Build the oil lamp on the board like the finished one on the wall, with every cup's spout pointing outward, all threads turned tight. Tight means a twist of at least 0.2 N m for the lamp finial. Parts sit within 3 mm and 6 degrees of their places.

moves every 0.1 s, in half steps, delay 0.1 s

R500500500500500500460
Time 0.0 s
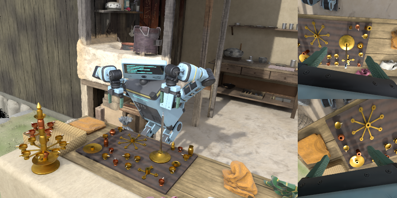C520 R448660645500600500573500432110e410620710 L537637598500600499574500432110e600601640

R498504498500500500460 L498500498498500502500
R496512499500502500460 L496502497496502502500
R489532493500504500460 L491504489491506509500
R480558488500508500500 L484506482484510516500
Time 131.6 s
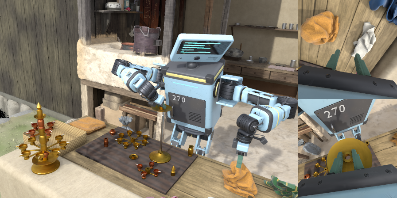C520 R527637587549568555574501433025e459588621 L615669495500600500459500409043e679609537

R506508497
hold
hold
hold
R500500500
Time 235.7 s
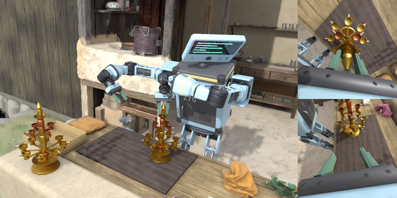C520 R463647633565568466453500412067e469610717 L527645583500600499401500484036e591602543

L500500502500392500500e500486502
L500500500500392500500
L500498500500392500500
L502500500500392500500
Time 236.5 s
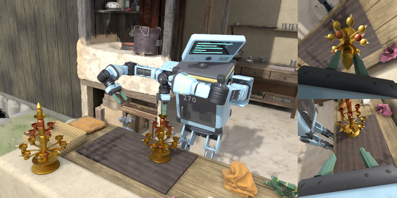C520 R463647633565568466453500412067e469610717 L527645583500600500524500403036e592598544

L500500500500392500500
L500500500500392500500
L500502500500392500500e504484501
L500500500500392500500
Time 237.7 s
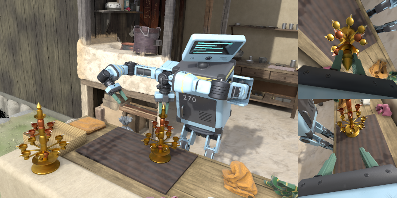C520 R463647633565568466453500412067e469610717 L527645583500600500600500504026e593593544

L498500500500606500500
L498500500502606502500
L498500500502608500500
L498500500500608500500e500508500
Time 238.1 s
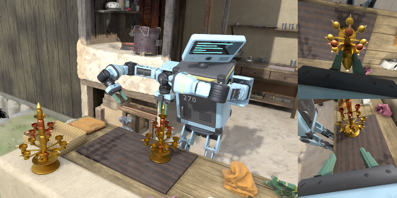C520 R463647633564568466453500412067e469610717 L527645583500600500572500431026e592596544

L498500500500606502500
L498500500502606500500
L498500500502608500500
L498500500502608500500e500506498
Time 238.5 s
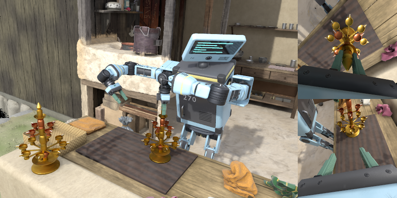C520 R463647633565568466453500412067e469610717 L527645583501600499499499400026e592599544

L498500500502608500500
L498500500502606500500
L498500500502606500500
L498500500502608500500e500504500
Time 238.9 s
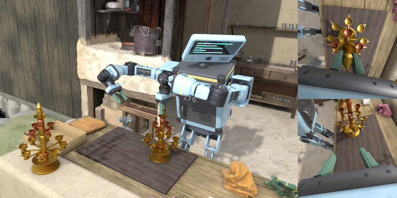C520 R463647633564568466453500412067e469610717 L527645583500600499427499432026e591601543

L498500502502608500500
L498500502502608500500
L498500500500608498500
L498500500500606500500e498502500
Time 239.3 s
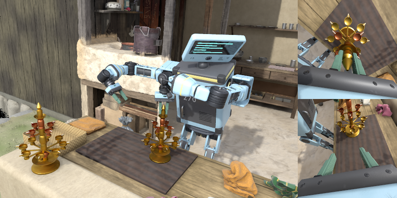C520 R463647633565568466453500412067e469610717 L527645583500600499400500507026e591603543

L498500500500606500500
L500500500500608500500
L500498500500608500500
L500498500500606500500e498502502
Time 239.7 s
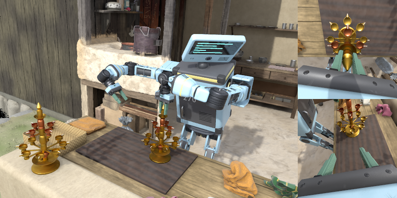C520 R463647633564568466453500412067e469610717 L527645583499600499437500578026e591604543

L500498500500604500500
L500498500500594500500
L500498500500578500500
L500498500500546500500
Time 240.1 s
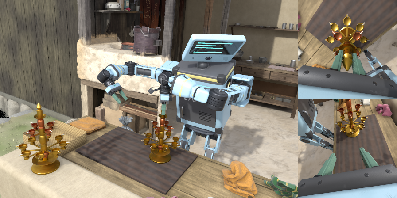C520 R463647633565568466453500412067e469610717 L527645583499600500509500600026e591605543

L500498500500516500500
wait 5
L500496500
hold
hold
L500496500500506500511
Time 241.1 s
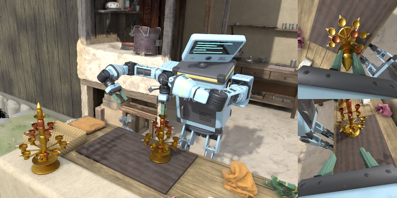C520 R463647633565568466453500412067e469610717 L527645583499600500529500596026e591606543

L500496500500504500500
L500498500500474500500e500490500
L500502500500438500500
L500500500500412500500
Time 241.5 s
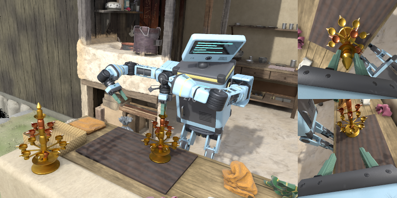C520 R463647633565568466453500412067e469610717 L527645583499600500523500597037e591605543

L500500500500400498500
L500500500500394498500e500492502
L500502500500392500500
L500500500500392500500
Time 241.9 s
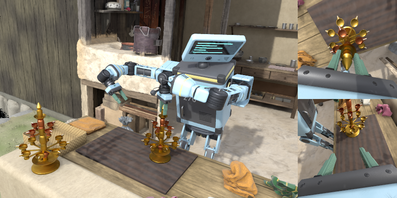C520 R463647633565568466453500412067e469610717 L527645583500600499453500588037e591604543

L502502500500392500500e500492500
L500500500500392500500
L500500500500392500500
L500500500500392500500
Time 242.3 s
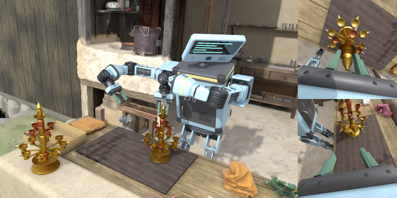C520 R463647633565568466453500412067e469610717 L527645583500600499403500525037e591603543

L500500500500392500500e498488502
L500500500500392500500
L500500500500392500500
L500498500500392500500
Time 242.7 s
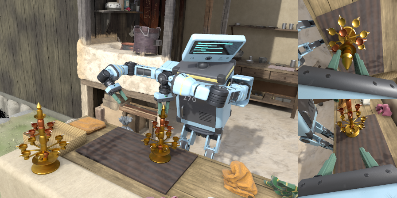C520 R463647633565568466453500412067e469610717 L527645583500600499416500446037e592601543

L500498500500392500500e500486502
L500500500500392500500
L502500500500392500500
L500500500500392500500e504488500
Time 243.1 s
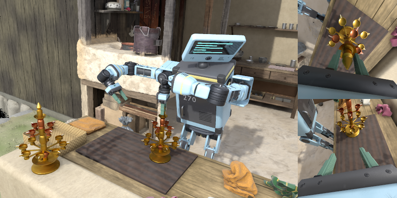C520 R463647633565568466453500412067e469610717 L527645583500600499482499402037e592599543

L500500500500392500500
L500500500500392500500
L500502500502392500500e504486500
L500500500500392500500
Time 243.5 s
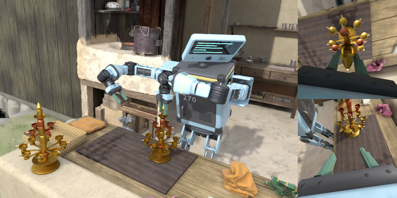C520 R463647633565568466453500412067e469610717 L527645583500600500560500420037e592597544

L500498500500392500500
L500500502500392500500
L500500500500394500463e504484501
L500500500500406500500
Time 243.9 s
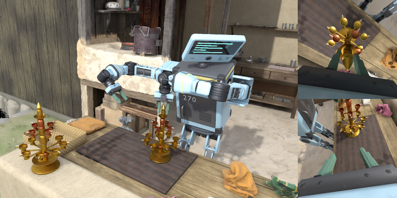C520 R463647633565568466453500412067e469610717 L527645583500600500600500490037e593594544

L500500500500428500500
L500502500500486500500
L500502500500548500500
L500502500500586500500e498510498
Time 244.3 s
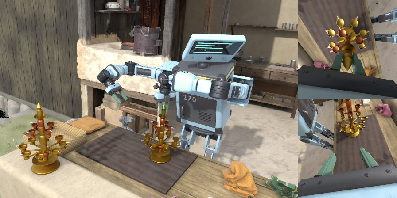C520 R463647633565568466453500412067e469610717 L527645583500600500594500535026e593592544

L500500500500602500500
L500500500500608500500
L500500500500608500500
L498500500500606500500e498510500
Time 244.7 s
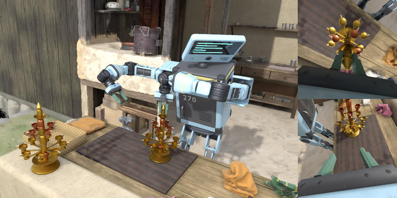C520 R463647633565568466453500412067e469610717 L527645583500600500594500465026e593595544

L498500500502608500500
L498500500502608500500
L498500500500606500500e500510498
L498500500500606500500
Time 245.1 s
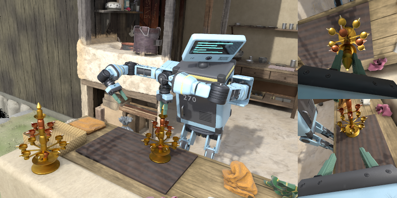C520 R463647633565568466453500412067e469610717 L527645583500600500539500408026e592598544

L498500500500608500500
L498500500500608500500e498508500
L498500500502608500500
L498500500502606500500
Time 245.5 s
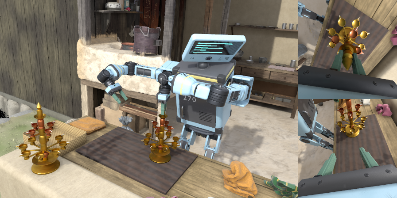C520 R463647633565568466453500412067e469610717 L527645583500600499459499409026e592600543

L498500500500606500500e498506500
L498500500500608500500
L498500500500608500500
L498500500500608500500e500504500
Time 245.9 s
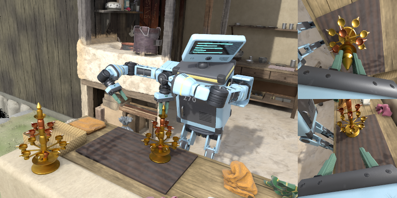C520 R463647633565568466453500412067e469610717 L527645583500600499406500467026e591602543

L498500500500606500500
L498500500500606500500
L498500500500608500500
L498500500500608500500e498502500
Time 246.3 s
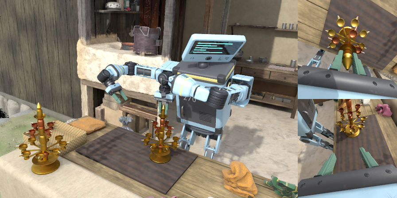C520 R463647633564568466453500412067e469610717 L527645583500600499411500546026e591603543

L500500500500606500500
L500500500500606500500
L500500500500606500500
L500500500500596500500e498500502
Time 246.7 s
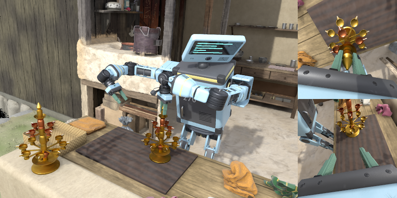C520 R463647633565568466453500412067e469610717 L527645583499600499472500596026e591605543

L498500500500578500500
L500500500500544500500
L500500500500514500500
hold
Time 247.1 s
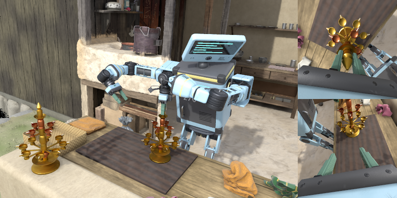C520 R463647633565568466453500412067e469610717 L527645583499600500528501596026e591605543

hold
hold
hold
L498502500
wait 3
L500502500500506500510
hold
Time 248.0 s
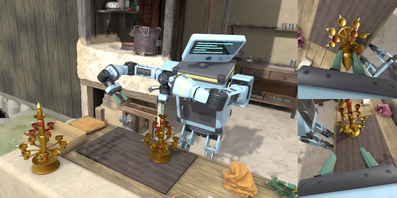C520 R463647633565568466453500412067e469610717 L527645583499600500529501596026e591605543

L500502500500476500500
L500500500500438500500
L500500500500412500500
L500500500500398500500e498490502
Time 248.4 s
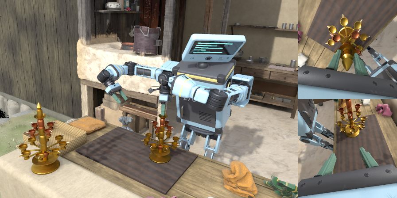C520 R463647633565568466453500412067e469610717 L527645583499600500509500600036e591606543

L500500500500394500500
L500498500500392500500
L500500500500392498500e500492500
L500500500500392498500
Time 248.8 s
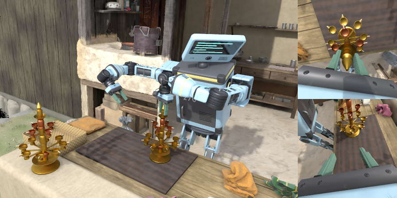C520 R463647633565568466453500412067e469610717 L527645583499600499435500576036e591604543

L500500500500392500500
L500498500500392500500
L500500500500392500500e502490500
L500500500500392500500
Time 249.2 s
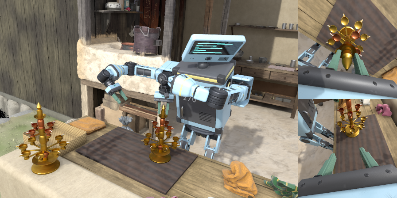C520 R463647633564568466453500412067e469610717 L527645583500600499400500505036e591603543

L500500500500392500500
L500500500500392500500
L500500500500392500500e502488502
L500500500500392500500
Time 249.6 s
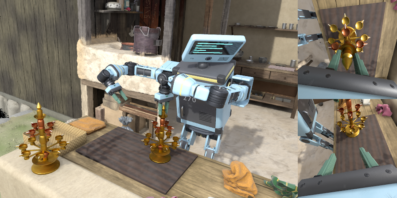C520 R463647633565568466453500412067e469610717 L527645583500600500429500430036e591602543

L500500500500392500500
L502504500500392498500e502490500
L500500500500392500500
L500498500500392500500
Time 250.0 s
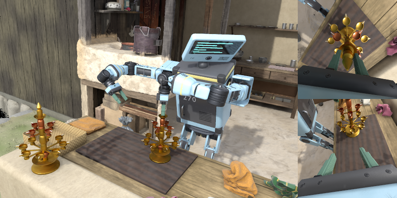C520 R463647633565568466453500412067e469610717 L527645583501600500503500400036e592599544

L500500500500392500500
L500500500500392500500e504484500
L500500500500392500500
L500500500500392500500
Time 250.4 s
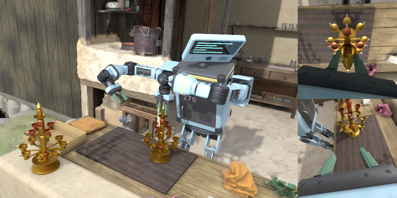C520 R463647633565568466453500412067e469610717 L527645583500600500575500434036e592597544

L500500500500392500500
L500500500500394500464e504482501
L500500500500404500500
L500500500500428500500
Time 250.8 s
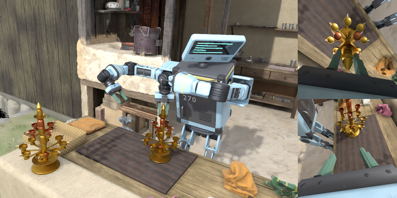C520 R463647633565568466453500412067e469610717 L527645583500600500600500510028e593594544

L500500500500488500500
L500500500500548500500
L500500500500584500500
L500500500500602500500e496510500
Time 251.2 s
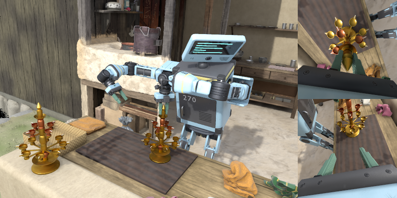C520 R463647633565568466453500412067e469610717 L527645583500600500597500522026e593594544

L498500500500606500500
L498500500500606500500
L498500500500606500500
L498500500500608500500e498508500
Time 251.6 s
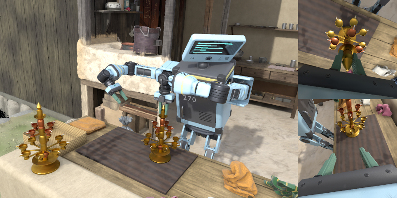C520 R463647633564568466453500412067e469610717 L527645583500600500585500447026e592597544

L498500500500608500500
L498500500502608500500
L498500500502606500500
L498500500500606500500e498506500
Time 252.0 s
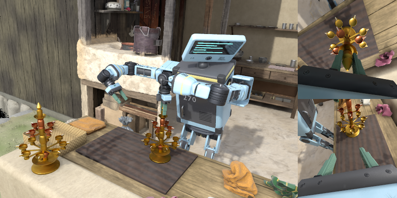C520 R463647633565568466453500412067e469610717 L527646583500600500519500402026e592599543

L498500500500608500500
L498500500500608500500
L498500500500608500500e498506500
L498500500500608500500
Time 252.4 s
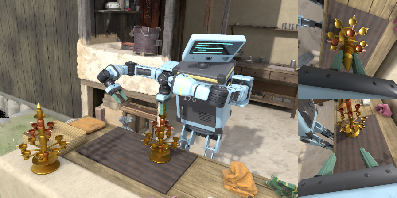C520 R463647633565568466453500412067e469610717 L527646583500600499442500419026e591601543

L498500500500606500500
L498500500500606500500e500504500
L498500500500608500500
L498500500500608500500
